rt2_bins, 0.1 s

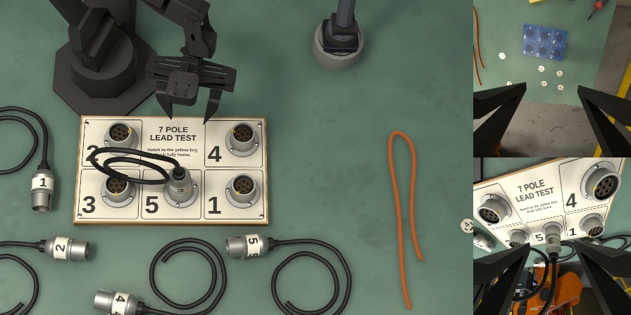R 234 -298 159, 45 -8 -89, 17 99 0, 56. L 397 469 283, -2 -5 -100, -3 100 -5, 66. Camera 842 -258 1405, -39 3 -92, 1 100 3

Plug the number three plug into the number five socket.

1 128 128 128 128 128 128 38 128 128 128 128 128 128 0
